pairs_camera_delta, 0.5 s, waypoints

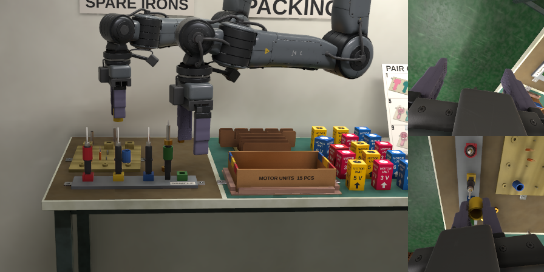R -217 -61 1459, -3 96 27, -32 -27 91, 23. L -23 10 1159, -3 96 27, -33 -26 91, 94. Base. Camera 528, 3 -96 -27

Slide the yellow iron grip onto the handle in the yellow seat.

R: position x=+0 y=+8 z=-11 rotation rx=-0.2 ry=+0.0 rz=+0.0 grip=-23 | L: position x=+0 y=+0 z=+0
